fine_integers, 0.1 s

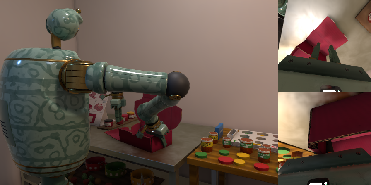R 476 -181 882, 50 8 -86, -10 99 3, 9. L 417 118 962, 1 -1 -100, 79 61 0, 28. Base. Camera -265 -975 1273, 60 79 -12, 79 -61 -4
47629,-18103,88227,-1250,26092,798,905,41738,11799,96248,13755,28127,-52,2842,0,0,0

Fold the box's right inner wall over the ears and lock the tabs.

47633,-18120,87886,-1231,26135,844,451,41328,15653,96005,9603,29892,-3,36,8,7,5
